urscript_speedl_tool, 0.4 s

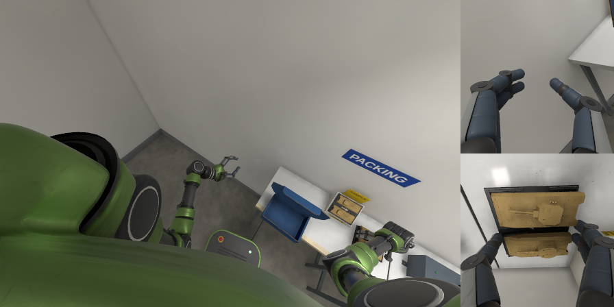R 740 922 43, 5 99 10, -85 -1 52, 113, tips 0 -65 146, 12 65 147, -12 64 148. L 32 764 417, 82 15 55, 30 71 -64, 40, tips 0 29 146, 12 -28 146, -12 -28 146. Base. Camera 964, 0 84 54, 100 0 0

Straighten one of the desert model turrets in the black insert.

speedl(in_tool([0.113, 0.074, -0.132, 0.00, 0.00, 0.00]), a=5) # right
rq_move(70) # right
set_thumb([0.000, 0.008, -0.001]) # right
set_index([0.000, -0.004, 0.001]) # right
set_middle([0.000, -0.004, -0.002]) # right
speedl(in_tool([0.000, 0.000, -0.001, 0.00, 0.00, 0.00]), a=5) # left
rq_move(174) # left
set_thumb([0.000, 0.000, 0.000]) # left
set_index([0.000, 0.000, 0.000]) # left
set_middle([0.000, 0.000, 0.000]) # left
set_base([0.000, 0.000, 0.000])
